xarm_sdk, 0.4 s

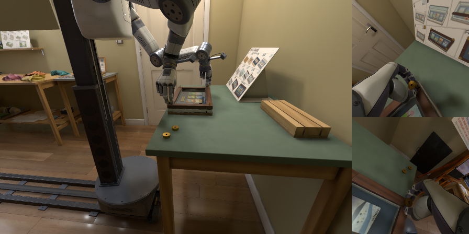R 312 -204 864, 0 0 -100, -29 -96 0, 19, tips 15 29 124, 24 62 125, 6 62 126, -10 40 65, -21 39 58. L 554 95 864, 0 1 -100, -37 -93 0, 19, tips 16 -30 124, 24 -63 125, 6 -63 125, -10 -40 64, -21 -39 58. Base. Camera 302 -887 1078, 4 92 -40, 100 -6 -3
right.set_servo_cartesian([312.2, -203.9, 864.2, 179.9, -0.1, -16.7])
right.set_gripper_position(164)
right.move_thumb(15.3, 28.8, 124.2)
right.move_index(23.8, 62.5, 125.4)
right.move_middle(6.3, 62.3, 125.6)
right.move_ring(-9.7, 40.5, 64.8)
right.move_little(-21.1, 39.3, 58.1)
left.set_servo_cartesian([554.5, 95.4, 864.2, -179.7, 0.3, -21.6])
left.set_gripper_position(166)
left.move_thumb(15.7, -29.6, 124.0)
left.move_index(24.1, -63.4, 125.4)
left.move_middle(6.0, -63.3, 125.0)
left.move_ring(-9.8, -40.0, 64.2)
left.move_little(-21.1, -39.3, 57.7)
base.move(0.0, 0.0, 0.0)

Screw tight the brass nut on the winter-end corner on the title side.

right.set_servo_cartesian([311.9, -204.5, 864.1, 179.9, -0.1, -46.9])
right.set_gripper_position(25)
right.move_thumb(17.3, 48.4, 118.2)
right.move_index(21.9, 52.5, 122.5)
right.move_middle(5.5, 51.4, 121.5)
right.move_ring(-9.7, 40.4, 60.5)
right.move_little(-20.0, 40.4, 54.4)
left.set_servo_cartesian([554.6, 94.6, 864.1, -179.7, 0.3, -52.0])
left.set_gripper_position(33)
left.move_thumb(15.7, -41.6, 121.0)
left.move_index(23.1, -56.4, 123.5)
left.move_middle(6.0, -56.3, 123.0)
left.move_ring(-9.8, -39.9, 60.3)
left.move_little(-20.1, -39.3, 54.7)
base.move(0.1, 0.0, 0.0)
